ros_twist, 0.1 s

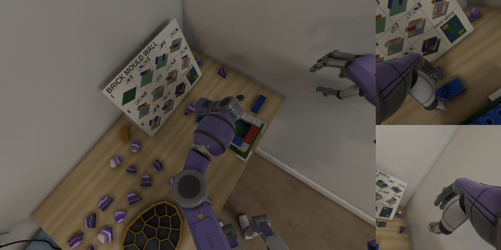R 541 -139 398, 57 10 -82, 80 15 58, 39, tips 15 20 124, 24 74 125, 6 74 126, -10 40 66. L 679 95 43, 0 0 -100, -81 -58 0, 45, tips 15 -17 124, 24 -76 126, 6 -76 125, -10 -40 66. Base. Camera 372 239 769, 35 -7 -94, -26 -97 -2

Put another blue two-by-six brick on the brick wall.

right_twist: {linear: {x: 0.000, y: 0.000, z: 0.000}, angular: {x: 0.00, y: 0.00, z: 0.00}}
right_gripper: {position: 0.039}
right_thumb: {thumb_x: 0.000, thumb_y: 0.000, thumb_z: 0.000}
right_index: {index_x: 0.000, index_y: 0.000, index_z: 0.000}
right_middle: {middle_x: 0.000, middle_y: 0.000, middle_z: 0.000}
right_ring: {ring_x: 0.000, ring_y: 0.000, ring_z: 0.000}
left_twist: {linear: {x: 0.001, y: 0.000, z: -0.057}, angular: {x: 0.00, y: 0.00, z: 0.00}}
left_gripper: {position: 0.037}
left_thumb: {thumb_x: 0.000, thumb_y: 0.000, thumb_z: 0.000}
left_index: {index_x: 0.000, index_y: 0.026, index_z: 0.000}
left_middle: {middle_x: 0.000, middle_y: 0.027, middle_z: 0.000}
left_ring: {ring_x: 0.000, ring_y: 0.000, ring_z: 0.000}
cmd_vel: {linear: {x: 0.000, y: 0.000}, angular: {z: 0.00}}
